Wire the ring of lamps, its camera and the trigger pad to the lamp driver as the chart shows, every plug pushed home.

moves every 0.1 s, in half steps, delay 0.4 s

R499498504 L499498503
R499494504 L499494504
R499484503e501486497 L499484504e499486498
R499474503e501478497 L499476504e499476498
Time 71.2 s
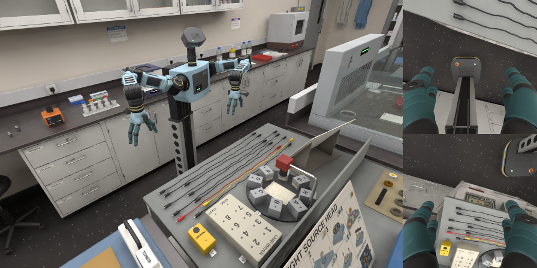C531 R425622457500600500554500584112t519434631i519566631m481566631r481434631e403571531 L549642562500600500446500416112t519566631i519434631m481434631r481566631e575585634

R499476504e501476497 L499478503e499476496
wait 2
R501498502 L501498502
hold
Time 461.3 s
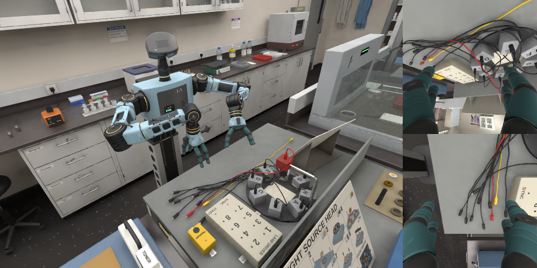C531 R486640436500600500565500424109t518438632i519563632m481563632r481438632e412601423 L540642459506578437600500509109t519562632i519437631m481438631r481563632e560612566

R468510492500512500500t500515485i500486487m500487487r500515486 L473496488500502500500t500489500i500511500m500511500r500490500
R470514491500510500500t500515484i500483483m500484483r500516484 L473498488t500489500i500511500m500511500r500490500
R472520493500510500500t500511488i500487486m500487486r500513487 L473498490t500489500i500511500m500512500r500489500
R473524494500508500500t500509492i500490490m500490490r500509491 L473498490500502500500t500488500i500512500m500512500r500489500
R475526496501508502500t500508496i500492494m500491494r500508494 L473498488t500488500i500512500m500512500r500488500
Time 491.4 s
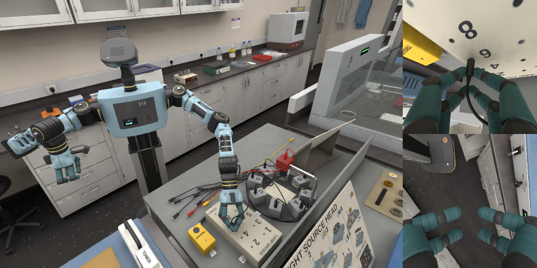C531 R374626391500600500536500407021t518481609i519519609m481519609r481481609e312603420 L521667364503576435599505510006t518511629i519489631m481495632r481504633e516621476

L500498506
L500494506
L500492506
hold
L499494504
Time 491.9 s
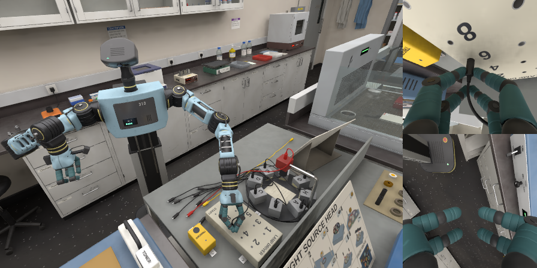C531 R374626390500600500536500407021t518481609i519519609m481519609r481481609e312603420 L521668364502576435599505510006t518511629i519489631m481495632r481504633e516621476

L499496504
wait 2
R514538516500492500500e497500503 Li500537474m500538469r500460466
R529578530500484500500e494508506 Lt500484492i500528482m500528479r500470477
R541604539500480500500 Lt500498499i500509495m500506494r500495493
R541608541500478500500 Lt500508502i500493500m500488499r500514498
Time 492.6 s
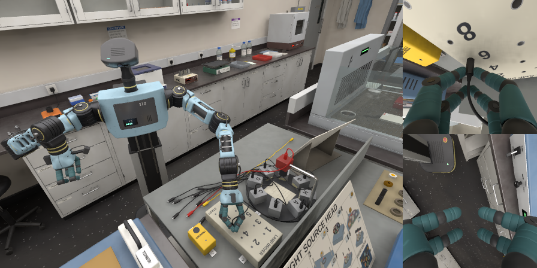C531 R374626390500600500536500407021t518481609i519519609m481519609r481481609e311603420 L521668364502576435599505510006t519511629i519489631m481495632r481504633e517620477

R543610540499478498500 Lt500509502i500491500m500486500r500516499
R541604539499478498500 L499498504t500509502i500490501
R529570528499484498500 L499498509t500504501i500495501r500510501
R513534514 L500498513t500501500r500506501
L500492519t500499499i500501500r500505500
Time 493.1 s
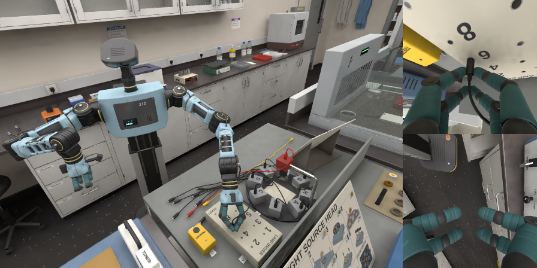C531 R380642396499600500546500411021t518481609i519519609m481519609r481481609e311606421 L521667364502576435599505510010t519514630i519487630m481493630r481507630e517620477

L499482523i500501500r500503500
L500466530t500499500
L499448534r500500501
L498432539r500499500
L493422542501502502500
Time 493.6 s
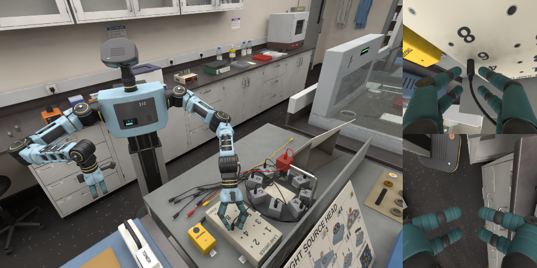C531 R386656401500600500555500416021t518481609i519519609m481519609r481481609e313611421 L521667366503576435599505510025t519521631i519479631m481480631r481522631e518620479

L459436541500508500500r500499500
L423454541499514498500r500498500
L397464539499518498500r500497499
L388468542499520498500r500494498
L381468542499520496500r500491497
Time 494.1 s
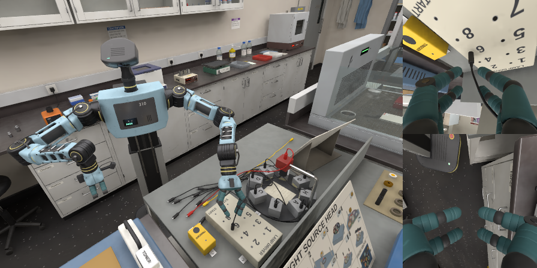C531 R386656401500600500555500416021t518481609i519519609m481519609r481481609e313611421 L521656373502576435599505510024t519520631i519480631m481480631r481522632e524617486

L383480542501520496500r500496499
L388486536503520497500e495494485
L391486533504522499500e492498482
L389484535502522499500e487498475
L386484538501522497500
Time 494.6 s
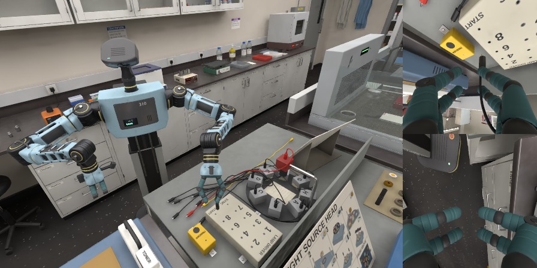C531 R386656401500600500555500416021t518481609i519519609m481519609r481481609e312611421 L499648382496576435600504498024t519520631i519480631m481480631r481521631e526616490

L385482541501520497500
L387482540501520497500
L388482538501520497500r500501500
L396484535501520497500
R501498502 L428488524
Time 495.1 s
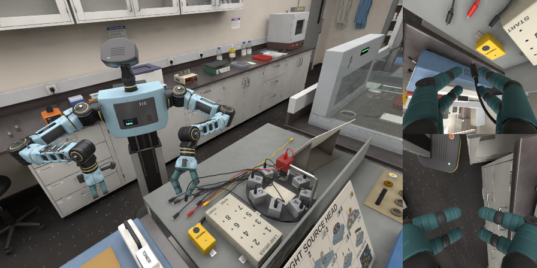C531 R386656401500600500555500416021t518481609i519519609m481519609r481481609e313611421 L471644390486577437598501480024t519520631i519480631m481480631r481519631e523616484

L465494514
hold
hold
L503498503500502500500
hold
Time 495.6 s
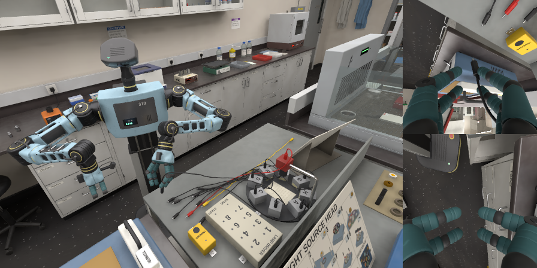C531 R386656401500600500555500416021t518481609i519519609m481519609r481481609e313611421 L450641396480578440595499468024t519520631i519480631m481480631r481520631e518616477

L501498502
hold
hold
hold
L499498504
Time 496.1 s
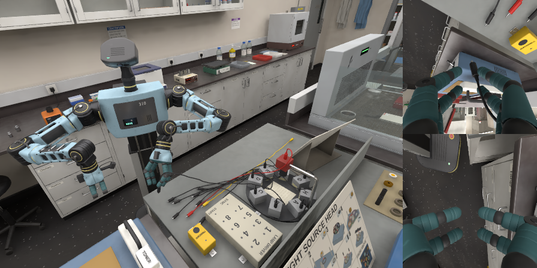C531 R386656401500600500555500416021t518481609i519519609m481519609r481481609e313611421 L449641397480578440594500467024t519520631i519480631m481480631r481520631e518616476

hold
hold
hold
hold
hold
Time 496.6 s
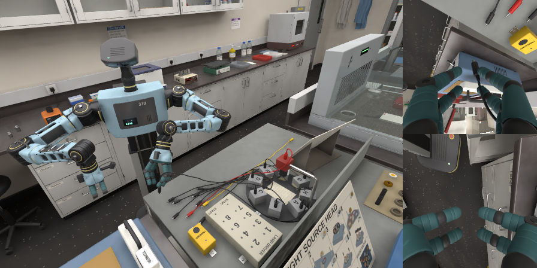C531 R386656401500600500555500416021t518481609i519519609m481519609r481481609e313611421 L449641397479578440594500467024t519520631i519480631m481480631r481520631e518616476

hold
B498507501
B495518504
B492530506
B489541508
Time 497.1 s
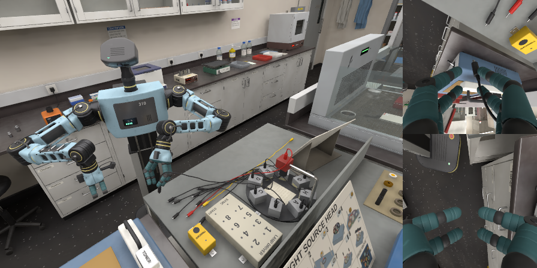C531 R386656401500600500555500416021t518481609i519519609m481519609r481481609e313611421 L449640397480578440594500467024t519520631i519480631m481480631r481520631e518616476

B486550510
B484555511
B483558512
B483559512
B483557511
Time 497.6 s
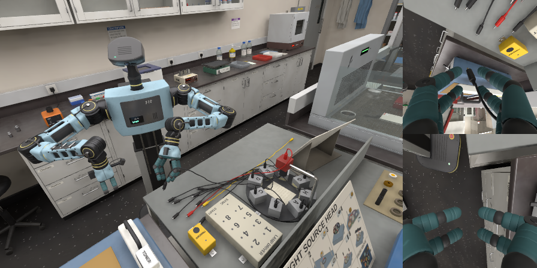C531 R397656408500600500556500417021t518481609i519519609m481519609r481481609e325611426 L460641405481578440595499469024t519520631i519480631m481480631r481520631e529616486

B485552510
B488544509
B491535507
B493523504
B497510502
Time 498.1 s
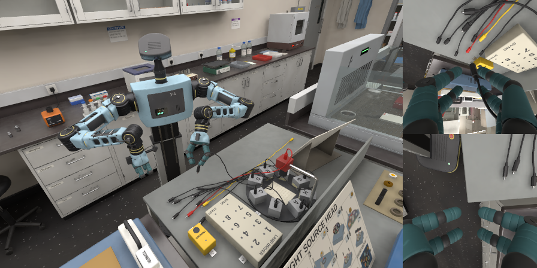C531 R428656428500600500559500420021t518481609i519519609m481519609r481481609e354611443 L491640428483578439596500473024t519520631i519480631m481480631r481520631e555616511

hold
hold
hold
hold
hold
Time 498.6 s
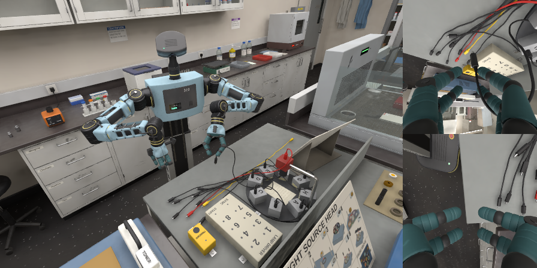C531 R445656439500600499561500421021t518481609i519519609m481519609r481481609e369611453 L508640441484577439597500475024t519520631i519480631m481480631r481520631e569616525

hold
hold
hold
hold
hold
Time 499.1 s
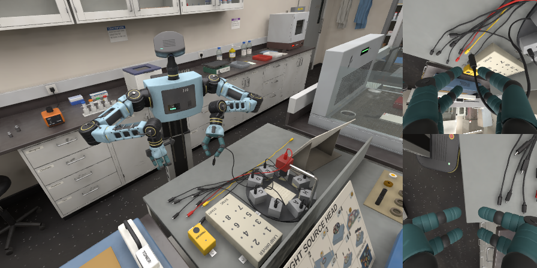C531 R444656438500600500561500421021t518481609i519519609m481519609r481481609e369611452 L507640440485578439597500475024t519520631i519480631m481480631r481520631e569616525

hold
R505520477 L472500480
R510540448 L444500458
R512556428 L421500440500498500500
R512558422 L423500440
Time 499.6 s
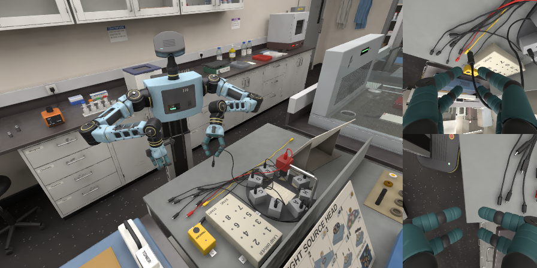C531 R444656438500600500561500421021t518481609i519519609m481519609r481481609e369611452 L507640440485578439597500475024t519520631i519480631m481480631r481520631e569616525

R510558425 L445500462
R514556428 L474498486
R514556430
R516552434
R509536453
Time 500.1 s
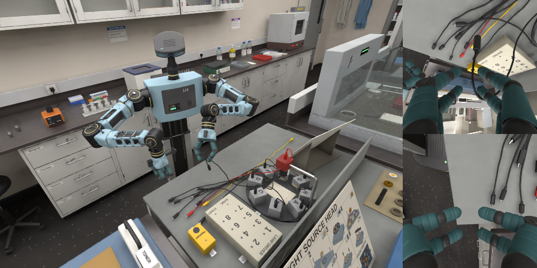C531 R446665427500600501561501421021t518481609i519519609m481519609r481481609e374615451 L495641430485578439597500476024t519520631i519480631m481480631r481520631e559617513

R503518478
hold
hold
hold
hold
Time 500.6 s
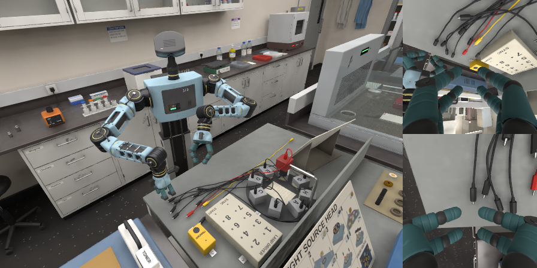C531 R449677411500600501561501421021t518481609i519519609m481519609r481481609e382619448 L492641428485578439597500476024t519520631i519480631m481480631r481520631e557617510

hold
hold
L503498503
L503498503
hold
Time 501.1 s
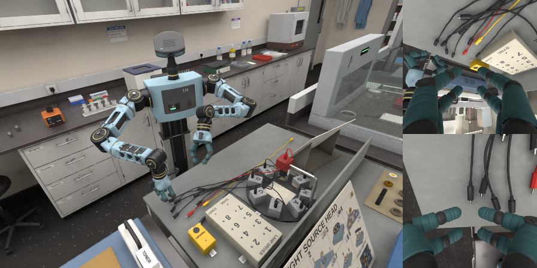C531 R449678411500600500561500421021t518481609i519519609m481519609r481481609e382619448 L492641428485578439597500476024t519520631i519480631m481480631r481520631e557617510

hold
R503522508500502500500
R504542513
R504550513
R503544509500500500500
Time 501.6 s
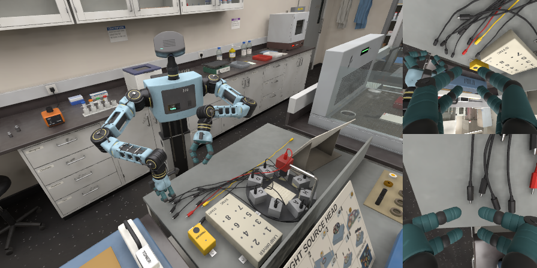C531 R449678411500600500561500421021t518481609i519519609m481519609r481481609e382619448 L493641428485578439597500476024t519520631i519480631m481480631r481520631e557617510

R501534508
R499526509
R497518510
R495512510
R494506513
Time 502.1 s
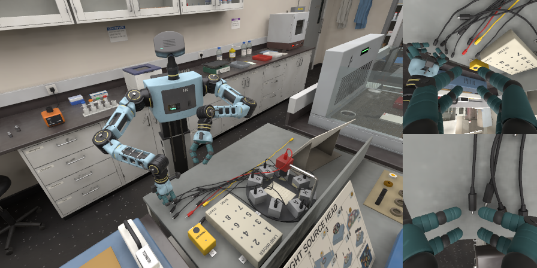C531 R449686412500600500561500420021t518481609i519519609m481519609r481481609e383622449 L493641428485578439597500476024t519520631i519480631m481480631r481520631e557617510

R492504515
R492502515i500500501
R492504513
R494508508i500501501
R497510505
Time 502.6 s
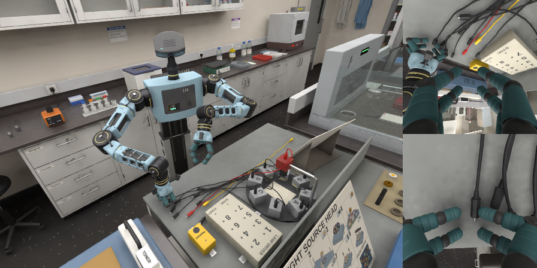C531 R448690414500600500561500421021t518481609i519519608m481519609r481481609e382624450 L493641428485578439597500476024t519520631i519480631m481480631r481520631e557617510

hold
hold
Rt500505500i500495500m500495500r500505500
hold
Rt500505500i500495500m500495500r500505500
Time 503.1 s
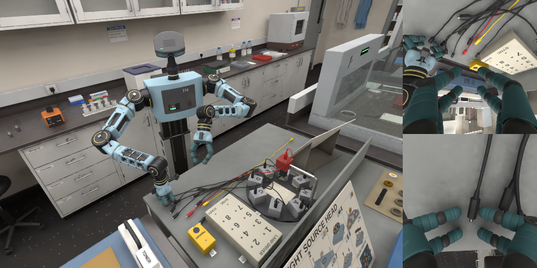C531 R447691416500600500561500420021t518481609i519519609m481519609r481481609e380624451 L493641428485578439597500476024t519520631i519480631m481480631r481520631e557617510

Rt500505500i500495500m500495500r500505500
Rt500501500i500500501m500495500r500505500
Rt500499500m500495500r500505500
Ri500501500m500495500r500505500
Rm500495500r500505500
R501502502m500496501r500504501
